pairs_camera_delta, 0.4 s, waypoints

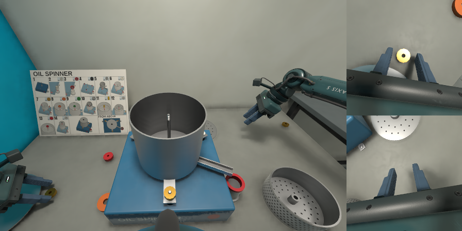R 314 13 593, -43 61 66, 32 -58 75, 34. L -400 236 440, 43 52 74, 53 52 -67, 47. Base. Head -2 38. Camera 490, 0 -79 -62

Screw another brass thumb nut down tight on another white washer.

L: position x=-1 y=+12 z=+9 rotation rx=+0.5 ry=-0.3 rz=+0.3 | base forward=+0 left=+0 turn_left=+0.0 | head pan=+0.1 tilt=+0.0
